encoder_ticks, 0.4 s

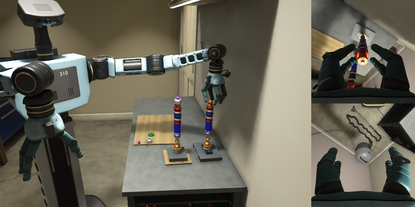R joints 108 36 -96 82 -76 97 136, 530 -172 312, 0 0 -100, 0 100 0, 112, tips 19 -66 131, 19 66 131, -19 66 131, -19 -66 131. L joints 88 56 -61 43 -111 107 -28, 523 558 285, 0 0 -100, 98 -20 0, 34, tips 19 25 131, 19 -25 131, -19 -26 131, -19 25 131. Torso joints 693. Base. Camera 1080 -300 658, -70 62 -36, 67 74 -2
3274,2452,961,2979,1178,3149,3600,112,19,-66,131,19,66,131,-19,66,131,-19,-66,131,3045,2683,1356,2536,780,3262,1728,34,19,25,131,19,-25,131,-19,-26,131,-19,25,131,693,0,0,2048

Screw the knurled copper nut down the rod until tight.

3273,2452,961,2978,1178,3149,3599,112,19,-66,131,19,66,131,-19,66,131,-19,-66,131,2989,2741,1405,2651,794,3284,2401,34,19,25,131,19,-25,131,-19,-25,131,-19,26,131,693,0,0,2048
